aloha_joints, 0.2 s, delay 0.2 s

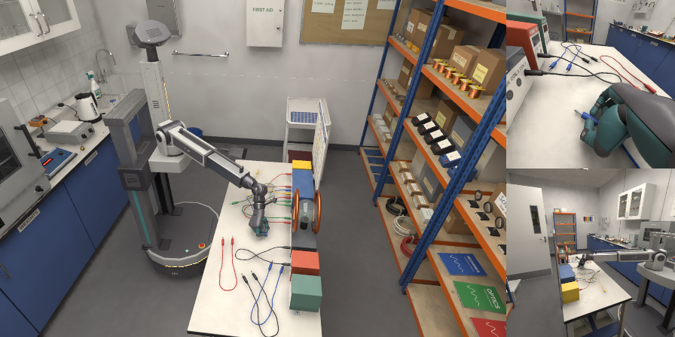R joints 36 83 225 -39 -60 109, 652 -557 1, 42 -22 -88, -52 -85 -3, 0, tips 18 36 105, 19 58 104, 7 33 73, -8 29 66, -18 30 59. Torso joints 611. Base. Camera 646 -1565 1152, -5 81 -59, 100 6 1
[0.628, 1.448, 0.225, -0.688, -1.040, 1.898, 0.00, 0.018, 0.036, 0.105, 0.019, 0.058, 0.104, 0.007, 0.033, 0.073, -0.008, 0.029, 0.066, -0.018, 0.030, 0.059, 0.611, 0.000, 0.000, 0.000]

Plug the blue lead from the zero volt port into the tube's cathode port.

[0.628, 1.448, 0.225, -0.687, -1.039, 1.898, 0.00, 0.018, 0.032, 0.104, 0.018, 0.063, 0.105, 0.007, 0.033, 0.072, -0.009, 0.029, 0.065, -0.017, 0.030, 0.059, 0.611, 0.000, 0.000, 0.000]
